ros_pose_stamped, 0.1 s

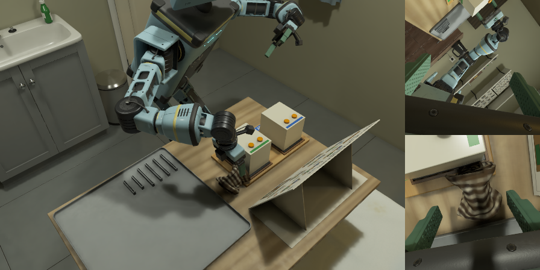R 495 -461 108, 8 18 -98, 93 -38 0, 90. L 417 91 255, -4 -98 -20, 55 -19 81, 110. Base. Camera 840 -1193 1029, -38 61 -69, 87 50 -4
right_pose: {position: {x: 0.4954, y: -0.4611, z: 0.1080}, orientation: {x: -0.825, y: -0.556, z: -0.083, w: 0.055}}
right_gripper: {position: 0.0900}
left_pose: {position: {x: 0.4171, y: 0.0905, z: 0.2555}, orientation: {x: 0.746, y: 0.212, z: -0.196, w: 0.601}}
left_gripper: {position: 0.1100}
base: {forward: 0.0000, left: 0.0000, turn_left: 0.000}

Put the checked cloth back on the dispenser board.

right_pose: {position: {x: 0.4580, y: -0.4925, z: 0.1494}, orientation: {x: -0.828, y: -0.557, z: -0.056, w: 0.039}}
left_pose: {position: {x: 0.4168, y: 0.0904, z: 0.2555}, orientation: {x: 0.746, y: 0.212, z: -0.196, w: 0.600}}
base: {forward: 0.0000, left: 0.0001, turn_left: 0.000}
